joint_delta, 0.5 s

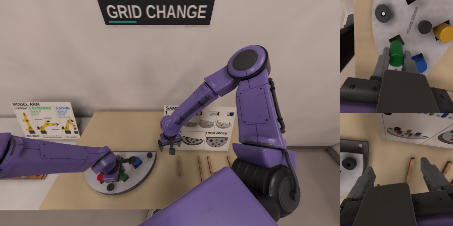R joints 128 30 28 127 -70 -47 98, 375 -174 114, 0 0 -100, -20 -98 0, 94. L joints 134 4 28 126 111 30 -44, 358 106 116, 0 0 -100, 92 -39 0, 29. Torso joints 840. Base. Camera 119 -36 733, 58 -31 -75, -47 -88 0

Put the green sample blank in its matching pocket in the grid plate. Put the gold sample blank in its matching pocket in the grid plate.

R500500500500500500500500 L472475484485483469533471 B500500500
